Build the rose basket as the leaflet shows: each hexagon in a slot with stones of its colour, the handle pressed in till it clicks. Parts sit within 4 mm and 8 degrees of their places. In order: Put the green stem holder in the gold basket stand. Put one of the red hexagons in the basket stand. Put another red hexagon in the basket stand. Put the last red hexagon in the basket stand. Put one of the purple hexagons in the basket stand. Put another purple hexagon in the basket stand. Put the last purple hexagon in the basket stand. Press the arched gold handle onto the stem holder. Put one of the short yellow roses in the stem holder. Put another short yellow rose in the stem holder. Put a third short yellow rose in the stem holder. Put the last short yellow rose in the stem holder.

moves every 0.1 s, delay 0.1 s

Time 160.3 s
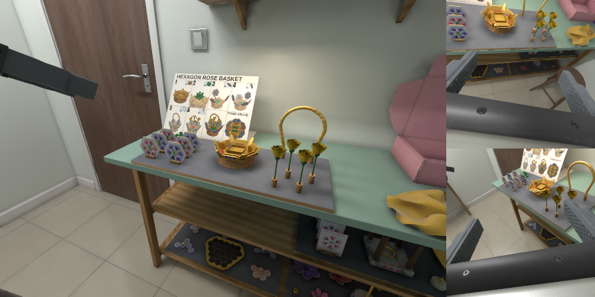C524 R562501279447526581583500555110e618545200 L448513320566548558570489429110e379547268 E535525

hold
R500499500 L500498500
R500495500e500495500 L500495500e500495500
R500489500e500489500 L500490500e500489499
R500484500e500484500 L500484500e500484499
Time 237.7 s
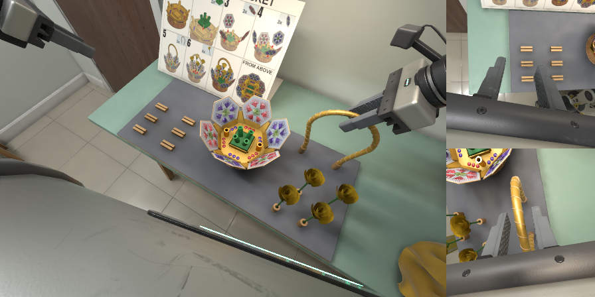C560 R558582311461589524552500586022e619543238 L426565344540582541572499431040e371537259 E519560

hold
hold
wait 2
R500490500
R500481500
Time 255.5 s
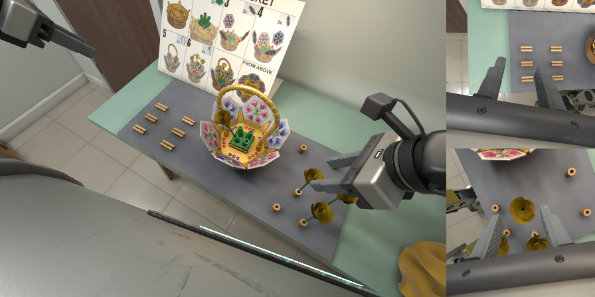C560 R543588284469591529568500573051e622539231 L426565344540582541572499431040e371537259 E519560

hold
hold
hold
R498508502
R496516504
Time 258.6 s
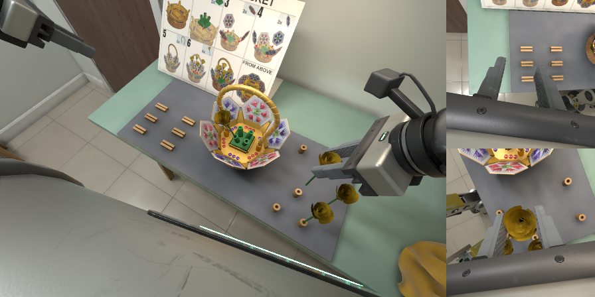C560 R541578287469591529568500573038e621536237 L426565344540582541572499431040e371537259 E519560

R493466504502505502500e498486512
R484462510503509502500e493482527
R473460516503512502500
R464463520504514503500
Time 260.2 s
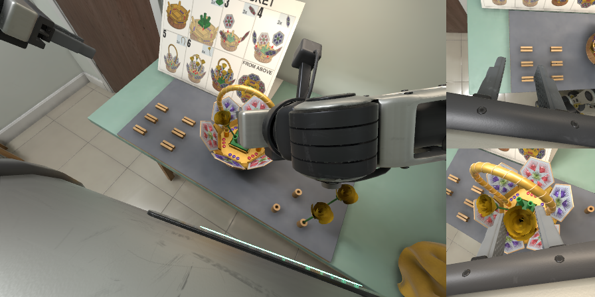C560 R513578307490575566599504511038e590535278 L426565344540582541572499431040e372538259 E519560

hold
R500500499
hold
hold
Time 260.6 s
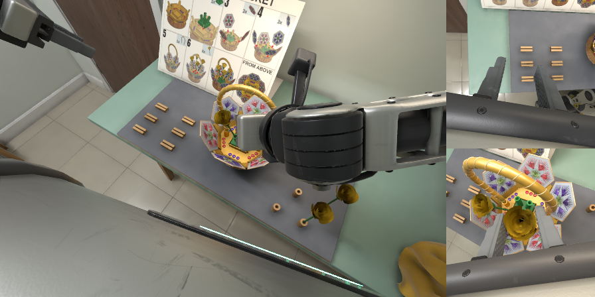C560 R513579307491575566599503510038e590536278 L426564344540582541572499431040e371538259 E519560

R500502501
R500504502
R500506502
R500506501
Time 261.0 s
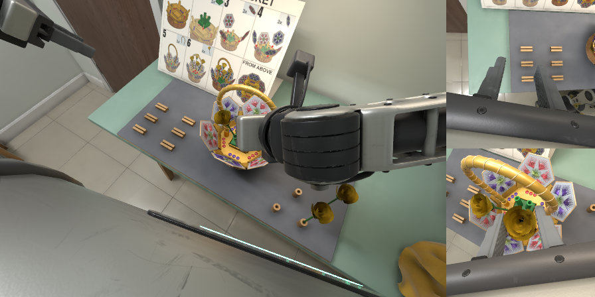C560 R513581308491575566599503510038e590537278 L426564344540582541572499431040e371538259 E519560

R500505501
R500505502
R500505502
R500505501
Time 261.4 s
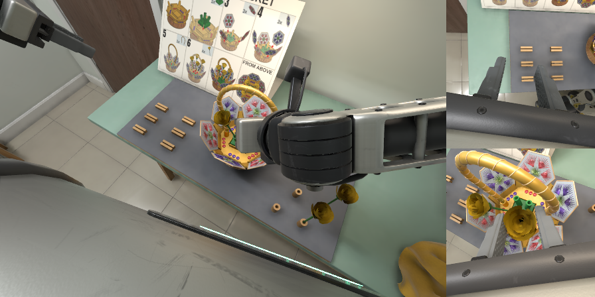C560 R513583308491575566599503510038e590538278 L426564344540582541572499431040e372538259 E519560

R499505501
R499505501
R499505502
R500505502
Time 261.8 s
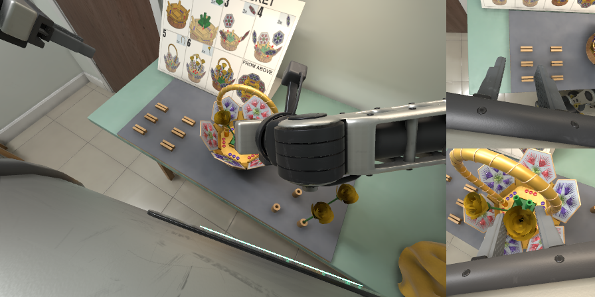C560 R512585309491575566599503510038e589539278 L426564344540582541572499431040e372538259 E519560

R500505502
R500505501
hold
R500501500
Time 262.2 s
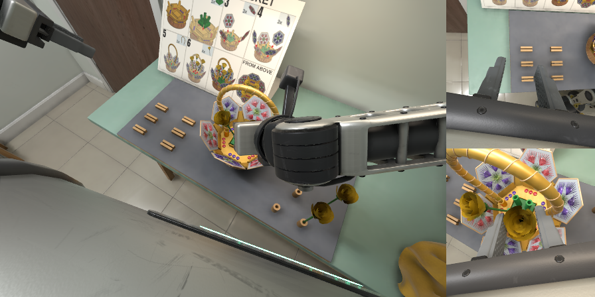C560 R512587309491575566599503510038e589540278 L426564344540582541572499431040e371538259 E519560

hold
hold
R500500500500500500510
R500500500500500500509
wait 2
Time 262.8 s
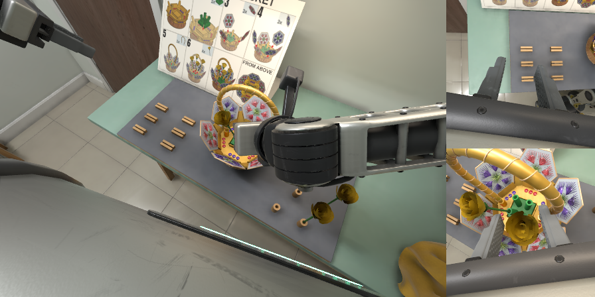C560 R512587309491575566599503510047e589540278 L426564344540582541572499431040e371538259 E519560

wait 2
R501491494 L500490500500500500511
R501482487 L502479498
R502475483e500485503 L513471493500503500500
R503472482500501500493 L525471488500507500500
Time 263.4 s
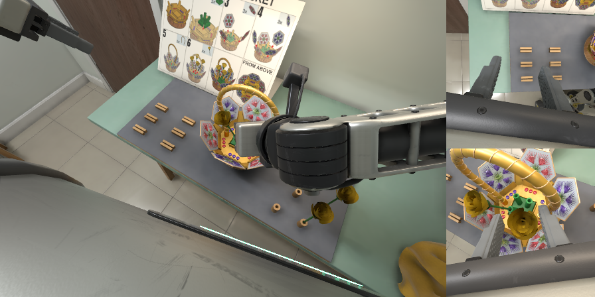C560 R513582306490575566599503510047e590537278 L427559343540582541572499431051e372536261 E519560

R507466483 L537479482500509501500
R512462487 L546488478500510501500
R522461500499500499500 L550495475500512501500
R530463515 L550500475500513500500
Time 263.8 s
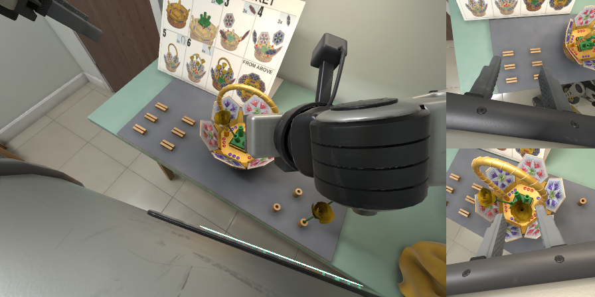C560 R517567300491575566599503510040e594528276 L444550335544582535562501421051e373531269 E519560

R536469526499500500500 L550503475499513500500
R539476531499500500500e536488464 L549505475499514500500
R542482532499500499500 L549506475500514500500
R545485530499500499500 L549508475500515500500
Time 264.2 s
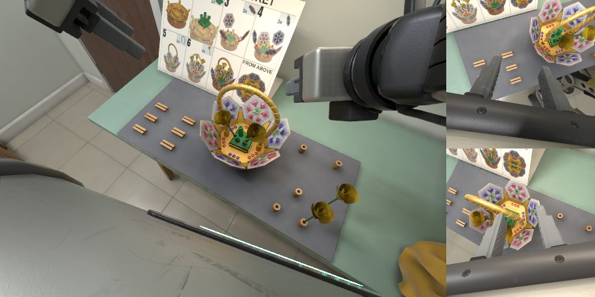C560 R532554311491576564599503510040e609523262 L465552324550583525545500411051e376524281 E519560

R548489524 L549509475500515501500e522475538
R551491518499500500500 L549510475500515501500e528473540
R554494510498499499500 L548510475500516500500e533474539
R555496502 L548512475499516500500e540478540
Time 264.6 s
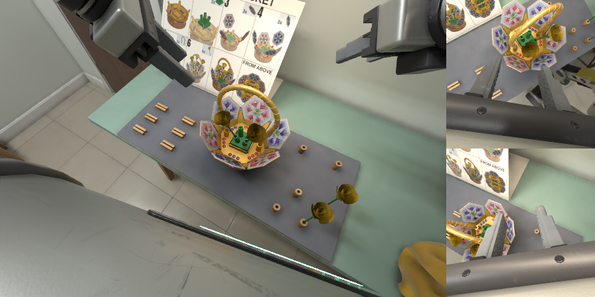C560 R554550320492578563599502510040e618523246 L486556313553584514524501403051e388513298 E519560

R554499492499500499500 L548513476500516500500e546481539
R553501484 L548514476500515500500e550484536
R551502478499500499500 L547514476500515500500
R549504473498500499500 L546515476500515500500
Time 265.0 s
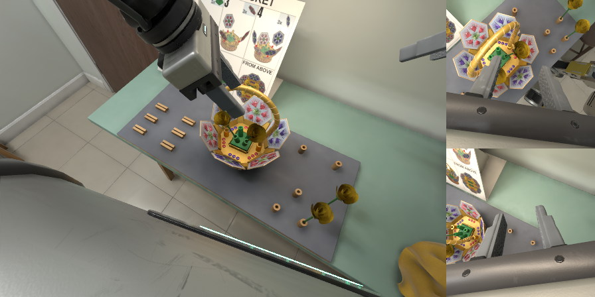C560 R577549316492579561599501511040e624525224 L507562302554584501501500400051e410505314 E519560

R546506469 L546516477500515500500
R544507466498500500500 L547517477500514500500
R542508464 L546518477500513500500e560505514
R541509463499500499500 L545520478500513500500e560508508
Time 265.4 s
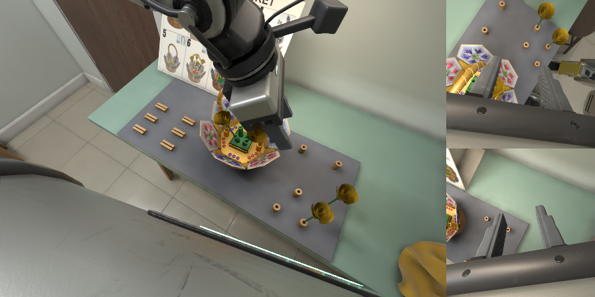C560 R597552302493580559599501511040e623525200 L527569292551585489479500402051e436506323 E519560

R539511461499500499500 L544522479500512500500e557513504
R537513461498500499500 L543524479500511500500e553519501
R533515464 L538525482500510500500e547518497
R528518470 L532525486500508499500e539520495
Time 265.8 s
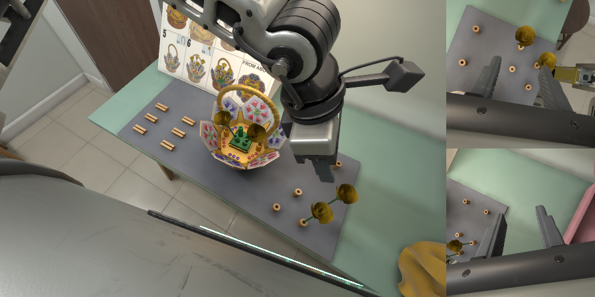C560 R614557286494581558599500511040e616523181 L545580282548585479462499408051e459513323 E519560

R519518479499500500500 L523522491501505499500
R510516488 L513517495501503500500
R504510495 L506510499
hold
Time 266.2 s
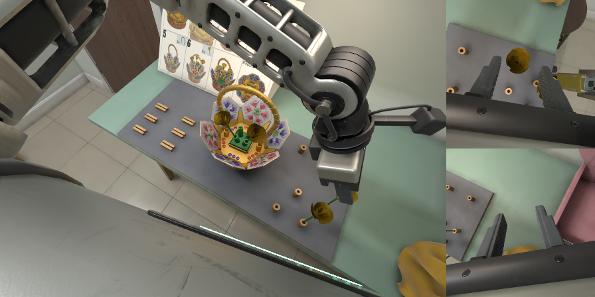C560 R621564278494582557599500511040e612522175 L554588278546586476455499411051e468519322 E519560

L500500501500500499500
hold
hold
hold
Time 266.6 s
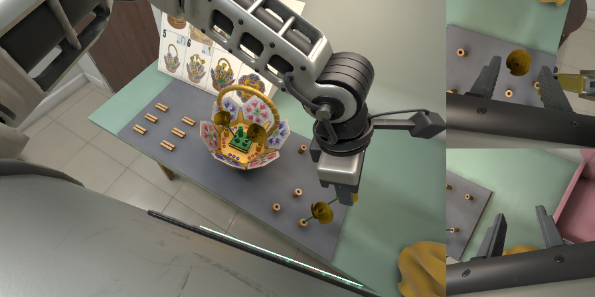C560 R621565278494582557599500511040e612522175 L554589278547585476455500411051e467519322 E519560

L503507499
L505515498
L507519497
L507519497
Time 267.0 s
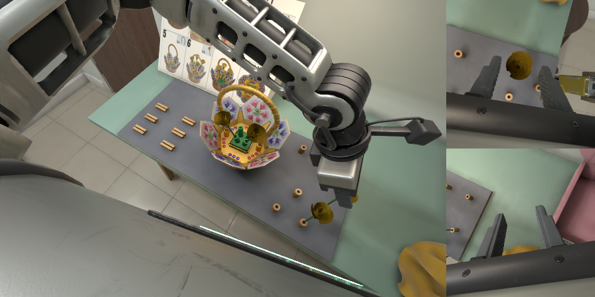C560 R621565278494582557599500511040e612522175 L556594277546585476455500411051e470522321 E519560

L506516497
L504512497
L502507499
hold
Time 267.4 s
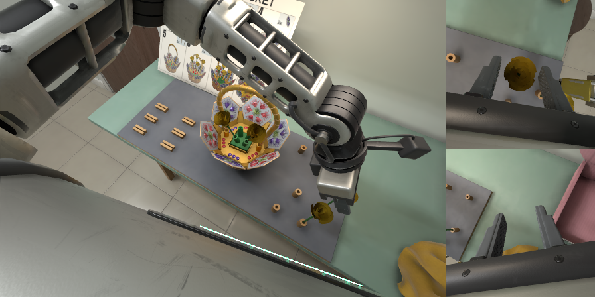C560 R621565278494582557599500511040e612522175 L558599276547585476455500411051e473526320 E519560

hold
L500500500500500500460
L500500500500500500460
L500500500500500500460
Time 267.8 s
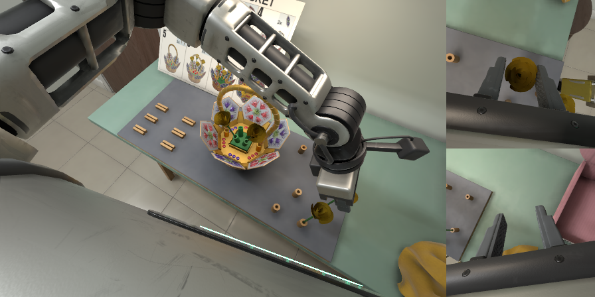C560 R621565278494582557599500511040e613522175 L558599276547585476455500411039e473526320 E519560

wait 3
L500490500
L500481500
L500476500
L500476501
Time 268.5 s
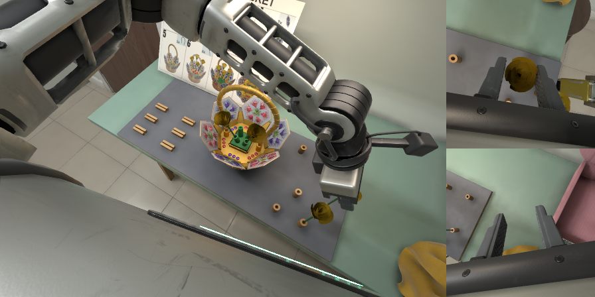C560 R621565278494582557599500511040e613522175 L558594276547585476455500411039e472523321 E519560

L500473502500502500500
L499470504499504499500
L497465513498507499500
L494462525498510498500
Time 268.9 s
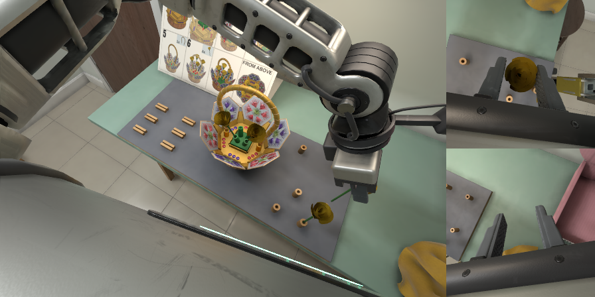C560 R621565278494582557599500511040e612522175 L557582278546585474451499413039e467518322 E519560

L490464534497513497500
L487469539497515496500
L484474542496516495500
L480479543496517495500
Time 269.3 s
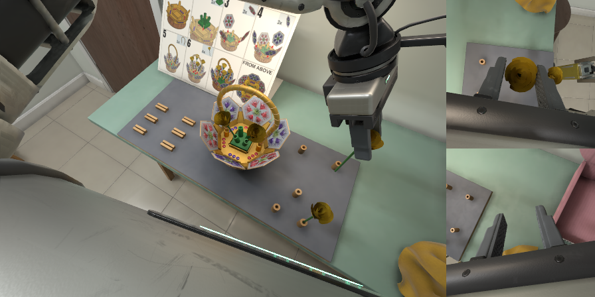C560 R621565278494582557599500511040e613522175 L553566293544581461435499424039e456522325 E519560

L475484543497518496500
L471488542497518496500
L466494539496518495500
L461500537496518495500
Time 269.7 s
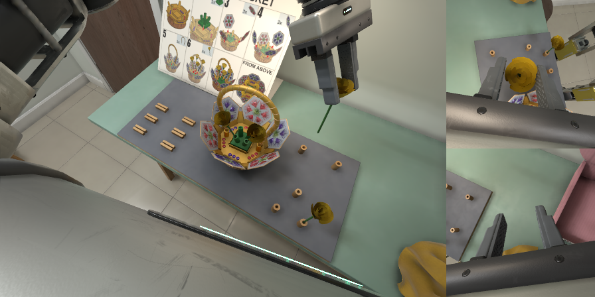C560 R621565278494582557599500511040e612522175 L541560311538575446418500443039e450527326 E519560

L457506532497518496500
L455512527497518496500
L453518522497517496500e487510500
L454523518498515497500e485510499
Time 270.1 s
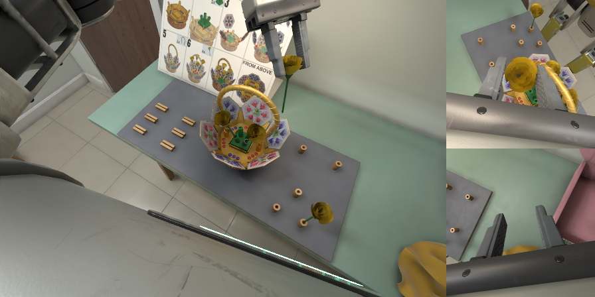C560 R621565278494582557599500511040e612522175 L522563324527569433406505467039e444532326 E519560

L460529511498513498500e486511498
L469531505498511498500
L482528501499508498500
L492521499500505499500
